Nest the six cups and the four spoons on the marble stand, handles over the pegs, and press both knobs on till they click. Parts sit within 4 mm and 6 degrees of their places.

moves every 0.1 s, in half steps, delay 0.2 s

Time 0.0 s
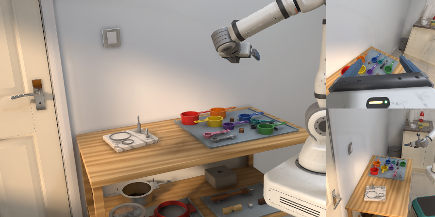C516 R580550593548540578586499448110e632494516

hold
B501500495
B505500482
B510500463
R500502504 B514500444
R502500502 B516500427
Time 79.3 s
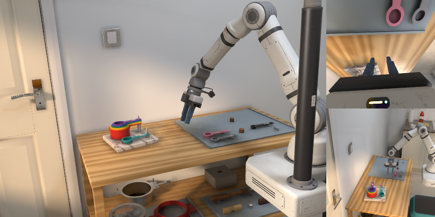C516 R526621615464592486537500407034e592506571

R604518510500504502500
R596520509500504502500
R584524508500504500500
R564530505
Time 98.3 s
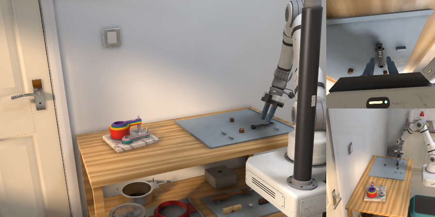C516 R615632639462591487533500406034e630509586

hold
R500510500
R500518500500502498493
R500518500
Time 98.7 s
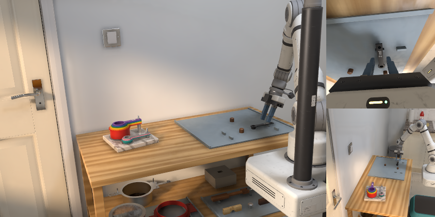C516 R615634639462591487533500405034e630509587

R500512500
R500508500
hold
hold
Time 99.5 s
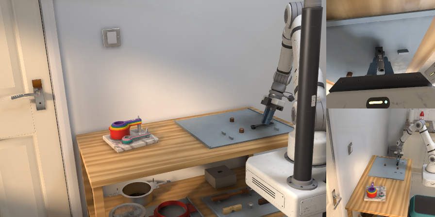C516 R615636639462592488532500405017e630510588

hold
hold
R492480499
R476462495
R449458490500498500500
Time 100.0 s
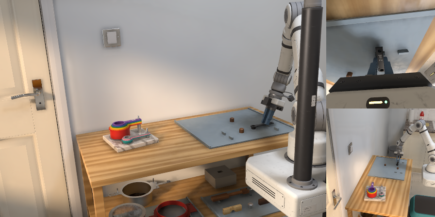C516 R614636639462592487532500405017e630510587

R425466485
R409474484500496500500
R401478483500496502500
R399482482
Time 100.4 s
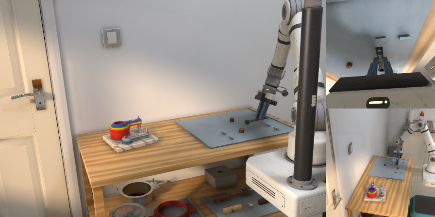C516 R602628636463592487533500406017e623506581

R400486480500498502500
R398486480500496500500
R397488482
R397490482500498502500
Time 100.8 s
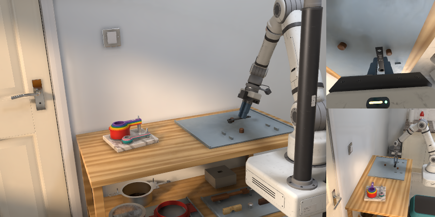C516 R577624631463592486536500407017e614504577

R399490482500496502500
R397490482
R397492482500498502500
R398494480500496502500
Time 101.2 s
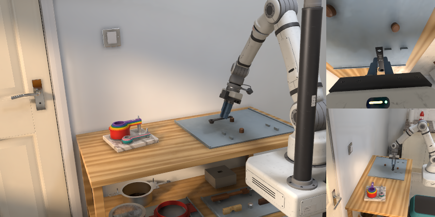C516 R558622628464592485538500408017e605505575

R397494482
R397494482500498502500
R399494482500498502500
R400494480500496500500
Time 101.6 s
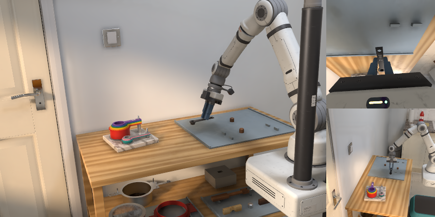C516 R535620623464592484540500408017e595507574

R398494480
R397496482500498502500
R397496482500498502500
R397496482500496502500
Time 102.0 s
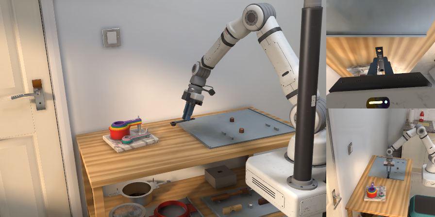C516 R511619618464592483542500409017e584512574

R398498480
R400500480500498502500
R401500483500496502500
R407502483
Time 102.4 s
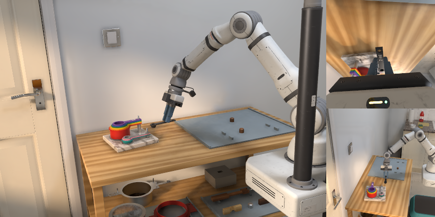C516 R491619614464592482544499410017e572519575

R415504484500498500500
R435510489
R455514493
R476512495
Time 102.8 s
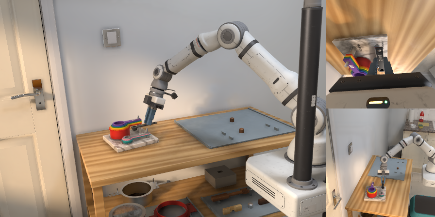C516 R472619611465592481546499411017e561528575

R492508497
R500504500
hold
hold
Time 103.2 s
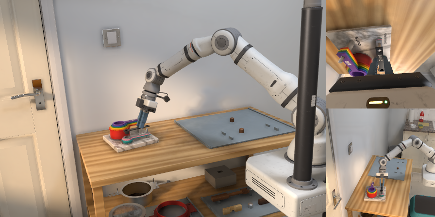C516 R467622610465592481546499411017e559530575

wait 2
R500504500
R500508500
R500510498
R500512498
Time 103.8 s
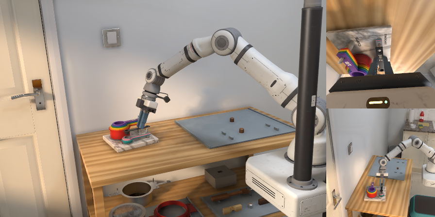C516 R467623610465592481546499411017e558531576

R500520498
R500526500
R500520500
R500510500502500500512
